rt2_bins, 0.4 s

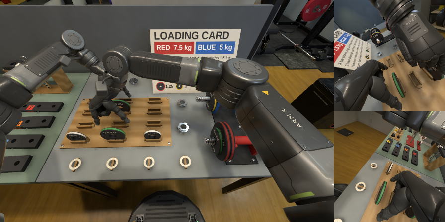R 387 188 921, -26 -14 -96, 7 98 -17, 69, tips 15 -12 123, 15 101 125, 7 43 74, -10 40 66, -22 39 60. L 527 203 913, -25 0 -97, 0 100 0, 71, tips 15 12 123, 15 -105 124, 7 -44 74, -10 -40 66, -21 -39 60. Base. Head -2 47. Camera 116 0 1322, 61 -2 -79, -3 -100 0

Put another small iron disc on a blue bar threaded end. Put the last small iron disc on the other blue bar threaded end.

0 128 141 123 128 129 136 70 128 128 128 128 128 128 128 128 128 128 128 128 128 128 128 128 128 128 128 128 128 66 128 128 128 128 128 128 128 128 128 128 128 128 128 128 128 128 128 128 128 128
